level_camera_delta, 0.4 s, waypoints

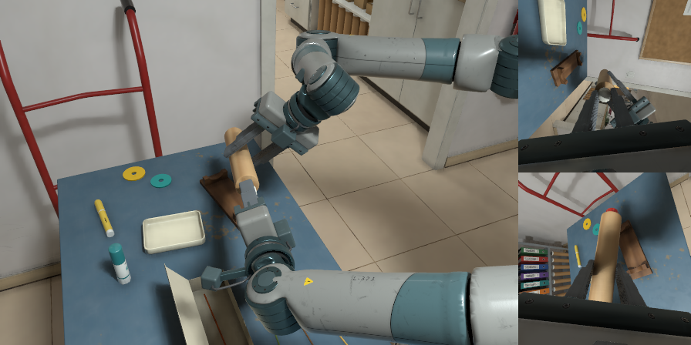R -42 549 732, -64 73 23, 75 66 0, 44. L -20 524 588, -16 18 97, -29 -95 12, 26. Camera 1544, 0 63 78, 100 1 0

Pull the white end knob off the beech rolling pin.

R481535543514475492490 L505492470485511561491
